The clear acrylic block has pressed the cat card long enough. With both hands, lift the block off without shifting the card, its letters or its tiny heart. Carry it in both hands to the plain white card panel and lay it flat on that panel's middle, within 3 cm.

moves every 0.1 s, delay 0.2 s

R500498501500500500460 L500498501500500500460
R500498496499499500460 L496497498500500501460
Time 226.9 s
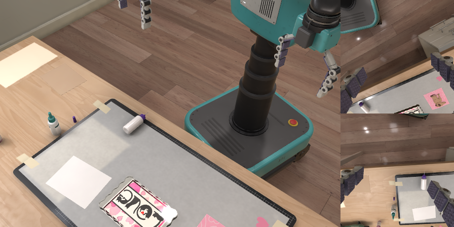C547 R472627456500600500557500418116e525505521 L575635402500600500557500418116e597495454

R499498487497498501460 L488496492499499503460
R498497471493497503460 L476494481498499507460
R497496455490495504464 L463493471497498510460
R497495442487493505500 L454491462496498513478
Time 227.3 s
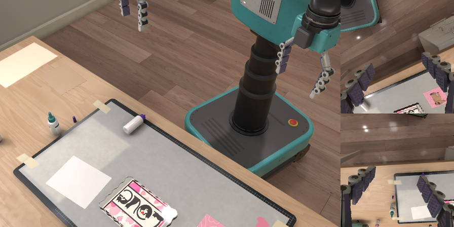C547 R472627454500600498558499419072e525505521 L572634400498600500558501418080e596495454

R496495436486492506500 L448490458496497514500
R496494433485492506500 L445488455495497515500
R496494432485492506500 L444488455495497516500
R496493432484492506500 L444488455495497516500
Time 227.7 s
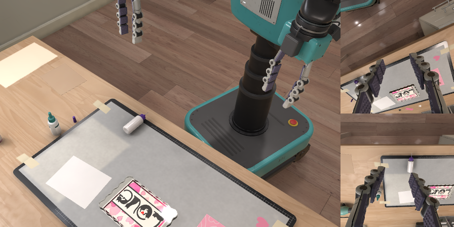C547 R471626435495599485564492424050e526508516 L558632387485599496559506420050e594497451

R496493432484492507500 L444488455495497516500
R495493432484492507500 L444488455495496516500
R496493431484492507500 L444487455495496516500
R495494432484492506500 L445487455495497516500
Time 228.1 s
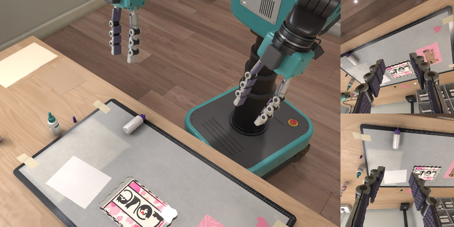C547 R470624412491594468572484432050e525514510 L539629371469594490560512421050e591501445

R496494432484492506500 L445487455494497516500
R496494432484492506500 L445488455494497516500
R496493432484492506500 L444488455494497517500
R496493435485493506500 L446488456495497516500
